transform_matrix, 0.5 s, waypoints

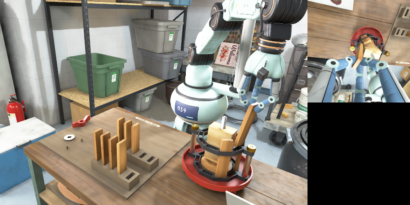R 496 409 308, -3 -6 -100, -34 -94 7, 7, tips 0 -16 147, 6 7 144, -6 7 145. Base. Camera 1121 528 549, -74 -54 -39, -60 80 4
matrix: 0.938 -0.345 -0.025 0.496 -0.346 -0.936 -0.065 0.409 -0.001 0.070 -0.998 0.308; gripper: 0.007; thumb: 0.000 -0.016 0.147; index: 0.006 0.007 0.144; middle: -0.006 0.007 0.145
base: 0.000 0.000 0.000

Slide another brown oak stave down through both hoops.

matrix: 0.939 -0.345 -0.017 0.488 -0.345 -0.937 -0.046 0.389 0.000 0.049 -0.999 0.240; gripper: 0.000; thumb: 0.000 0.000 0.139; index: -0.006 -0.004 0.135; middle: 0.008 -0.005 0.134
